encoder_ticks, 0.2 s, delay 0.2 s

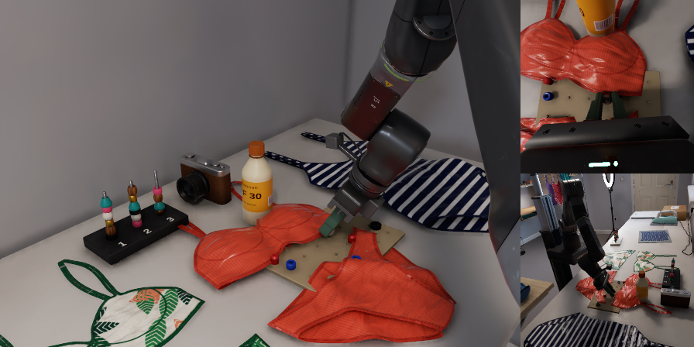R joints 33 59 73 42 36 96, 602 -302 32, 47 17 -87, 33 -94 0, 17. Torso joints 457. Base. Camera 77 274 526, 70 -55 -45, -62 -78 -1
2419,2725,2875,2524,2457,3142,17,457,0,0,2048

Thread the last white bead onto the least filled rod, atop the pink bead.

2415,2625,2883,2453,2530,3233,0,457,0,0,2048
